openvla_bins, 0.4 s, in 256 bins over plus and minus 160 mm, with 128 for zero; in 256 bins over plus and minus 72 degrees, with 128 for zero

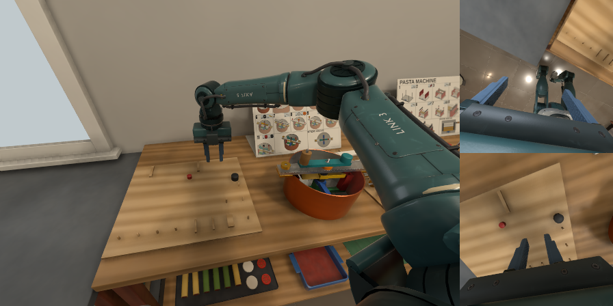R -51 15 589, 1 81 58, 100 -5 5, 32. L -333 106 140, 0 81 59, 91 -24 33, 110. Base. Head -24 36. Camera 479, 0 -81 -59

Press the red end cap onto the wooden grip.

72 145 153 128 128 128 74 128 128 128 128 128 128 255 128 128 128 128 128
